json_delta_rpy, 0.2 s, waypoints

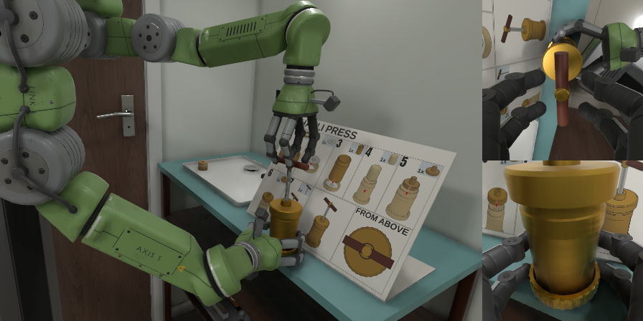R 462 -35 30, 70 69 -18, 71 -71 0, 52, tips 19 -32 146, 18 35 146, -18 42 146, -18 -40 146. L 464 -36 218, 0 0 -100, -84 -54 0, 34, tips 18 25 146, 18 -25 146, -18 -25 146, -18 25 146. Base. Camera 219 -666 411, 21 93 -29, 98 -20 5

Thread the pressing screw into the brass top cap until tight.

{"right": {"position": {"x": 0.0, "y": -0.7, "z": 0.2}, "rotation": {"roll": 0.3, "pitch": -0.1, "yaw": 0.0}, "grip": 0.29, "thumb": {"thumb_x": -0.2, "thumb_y": 32.9, "thumb_z": -13.0}, "index": {"index_x": -1.0, "index_y": -47.0, "index_z": -20.0}, "middle": {"middle_x": -1.0, "middle_y": -50.0, "middle_z": -19.0}, "ring": {"ring_x": -1.0, "ring_y": 48.1, "ring_z": -18.0}}, "left": {"position": {"x": -0.3, "y": 0.0, "z": 13.2}, "rotation": {"roll": 0.0, "pitch": 0.0, "yaw": 15.2}, "thumb": {"thumb_x": 0.0, "thumb_y": -0.4, "thumb_z": 0.7}, "index": {"index_x": 0.0, "index_y": 0.3, "index_z": -0.2}, "middle": {"middle_x": 0.0, "middle_y": 0.4, "middle_z": -0.2}, "ring": {"ring_x": 0.0, "ring_y": 0.8, "ring_z": 0.7}}}
